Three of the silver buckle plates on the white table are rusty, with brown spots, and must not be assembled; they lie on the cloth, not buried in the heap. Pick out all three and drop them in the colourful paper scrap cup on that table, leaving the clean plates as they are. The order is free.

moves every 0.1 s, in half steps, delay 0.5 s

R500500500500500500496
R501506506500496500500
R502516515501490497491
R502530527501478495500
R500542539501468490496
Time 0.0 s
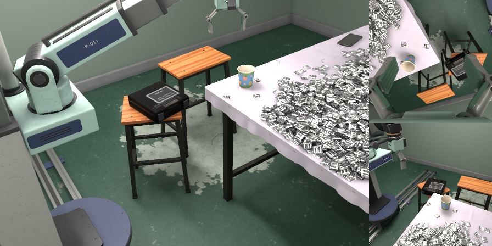C534 R526622568501600501401501489096e503574563

R500548544501462486500
R500550544502460480496
R501548541503460477500
R499546538503460477496
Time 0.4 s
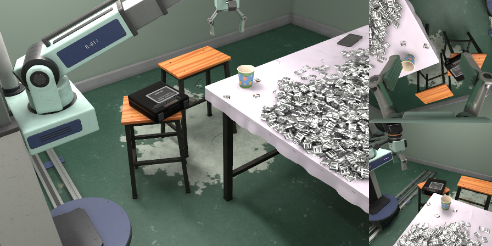C534 R526623570501600501401501485087e503575563

R499546535501462478500
R499546535500462477495
R500546532499460478500
R500548532497460479496
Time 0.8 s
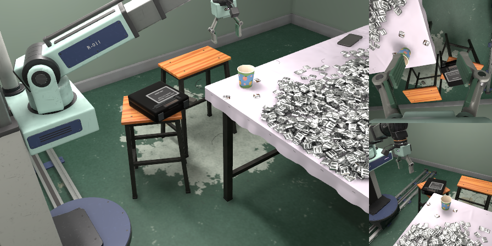C534 R526631577510599503407510464079e499582568

R500546532495458482500
R500548532494458485495
R502548531491458489500
R501550530491458492496
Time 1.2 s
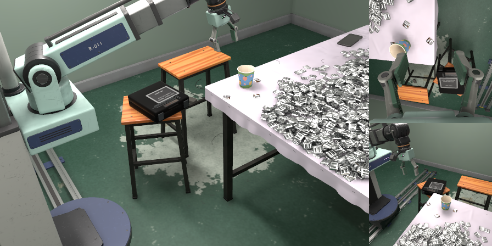C534 R526640583522597507421522443070e492590571

R503550529489456493500
R503552529488456495496
R503550529488456495500
R502552527488458495496
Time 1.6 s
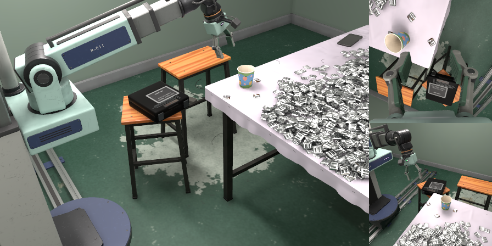C534 R526648589530595511440527425060e487599574

R502552527486458496500
R502552524486458499500
R503552526486458503500
R502554524485458506500
